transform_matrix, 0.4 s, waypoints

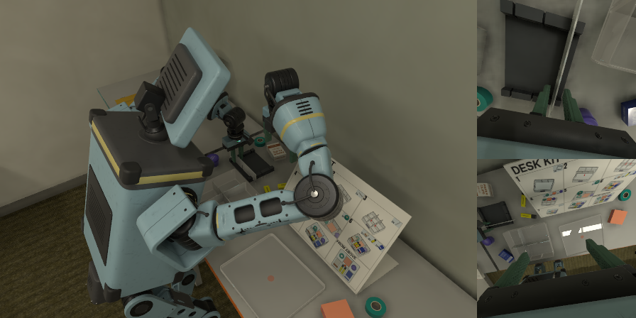R 391 -185 379, 0 0 -100, 0 -100 0, 110. L 458 200 44, -1 0 -100, -100 1 1, 26. Base. Camera -100 -811 1012, 37 67 -65, 85 -53 -6
right matrix: 1.000 0.000 -0.001 0.391 0.000 -1.000 -0.001 -0.185 -0.001 0.001 -1.000 0.379; gripper: 0.110
left matrix: -0.006 -1.000 -0.006 0.458 -1.000 0.006 0.001 0.200 -0.001 0.006 -1.000 0.044; gripper: 0.026
base: 0.000 0.000 0.000

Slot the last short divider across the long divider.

right matrix: 1.000 0.000 0.001 0.391 0.000 -1.000 0.000 -0.185 0.001 0.000 -1.000 0.380
left matrix: -0.015 -1.000 -0.003 0.459 -1.000 0.015 0.000 0.200 0.000 0.003 -1.000 0.046; gripper: 0.000
